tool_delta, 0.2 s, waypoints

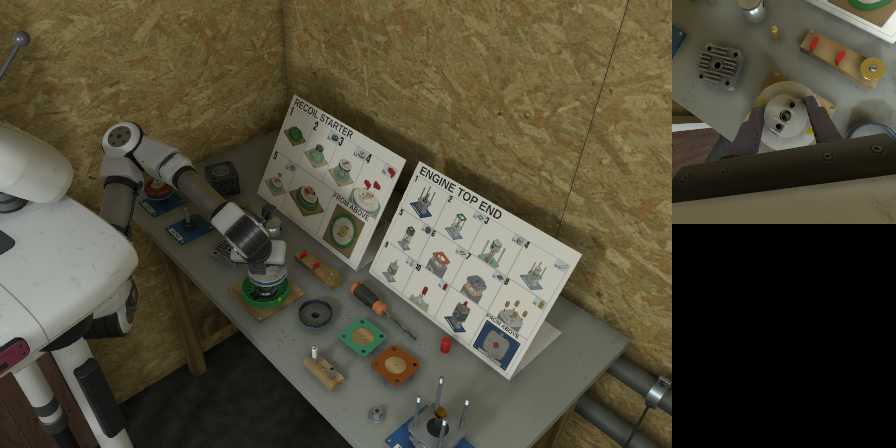R -161 950 997, 5 83 56, 100 0 -9, 51. Base. Camera 1886, 0 64 77, 100 0 0

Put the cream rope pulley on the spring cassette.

R496492505500500500490 B500500500
